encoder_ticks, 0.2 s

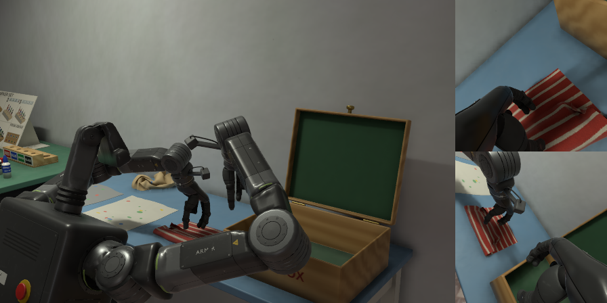R joints -27 118 95 114 108 -84 27, 483 -216 193, 0 0 -100, 87 50 0, 49, tips 15 15 125, 24 79 126, 6 79 126, -10 40 66, -22 39 60. L joints 126 18 -83 95 -98 95 -104, 559 0 44, -27 0 -96, -96 0 27, 51, tips 14 -14 125, 23 -80 126, 6 -80 126, -10 -41 66, -21 -39 59. Torso joints 53. Base. Camera -420 -942 615, 75 62 -25, 63 -77 -1
1742,3389,3124,3341,3272,1091,2361,49,15,15,125,24,79,126,6,79,126,-10,40,66,-22,39,60,3484,2252,1109,3133,930,3131,869,51,14,-14,125,23,-80,126,6,-80,126,-10,-41,66,-21,-39,59,53,0,0,2048

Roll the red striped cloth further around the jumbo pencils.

1742,3389,3124,3341,3271,1091,2361,50,15,14,125,24,79,126,6,79,126,-10,40,66,-21,39,60,3474,2256,1102,3142,921,3125,879,51,15,-14,125,23,-80,126,6,-81,126,-10,-41,66,-21,-39,59,53,0,0,2048
